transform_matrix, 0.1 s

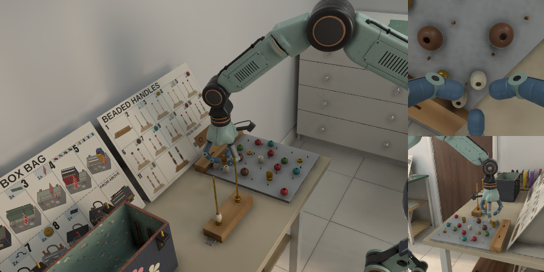R 587 9 854, -1 -1 -100, 7 100 -1, 29, tips 0 -22 133, 20 11 133, -19 11 133. Base. Camera 232 906 1610, 35 -75 -56, -93 -36 -10
matrix: -0.998 0.066 -0.006 0.587 0.066 0.998 -0.007 0.009 0.006 -0.008 -1.000 0.854; gripper: 0.029; thumb: 0.000 -0.022 0.133; index: 0.020 0.011 0.133; middle: -0.019 0.011 0.133
base: 0.000 0.000 0.000

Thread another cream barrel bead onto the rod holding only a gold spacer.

matrix: -0.998 0.066 -0.006 0.585 0.066 0.998 -0.008 0.011 0.006 -0.008 -1.000 0.850; index: 0.019 0.011 0.133
